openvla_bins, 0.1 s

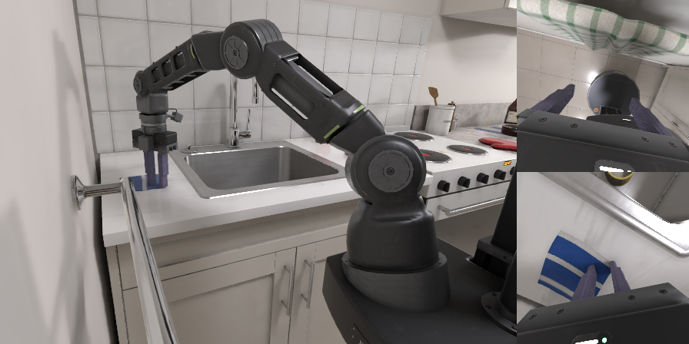R -280 28 868, -4 94 33, 93 16 -34, 28. L 135 169 74, -4 94 33, -44 -31 84, 110. Camera 1246, 4 -94 -33

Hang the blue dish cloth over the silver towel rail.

128 128 128 128 128 128 42 128 128 128 128 128 128 255
